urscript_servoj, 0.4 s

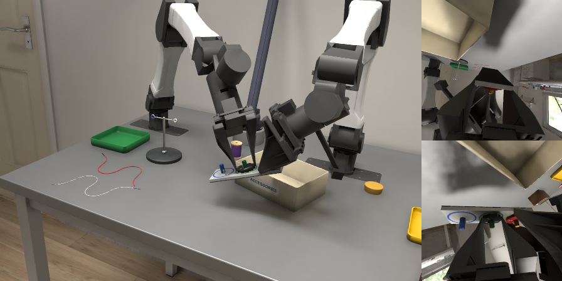R joints 52 29 80 25 90 26, 379 141 906, 43 55 -71, -52 80 30, 38. L joints 1 1 113 50 39 -72, 372 187 913, 15 -78 -60, 98 18 1, 54. Camera 1087 417 1257, -83 -42 -37, -47 88 4
servoj([0.9120, 0.5137, 1.4042, 0.4430, 1.5760, 0.4451]) # right
rq_move(127) # right
servoj([0.0181, 0.0150, 1.9809, 0.8810, 0.6739, -1.2544]) # left
rq_move(73) # left

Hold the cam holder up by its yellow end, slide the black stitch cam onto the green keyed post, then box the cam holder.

servoj([0.9127, 0.5142, 1.4058, 0.4413, 1.5852, 0.4451]) # right
rq_move(77) # right
servoj([0.0180, 0.0149, 1.9810, 0.8811, 0.6775, -1.2544]) # left
rq_move(107) # left
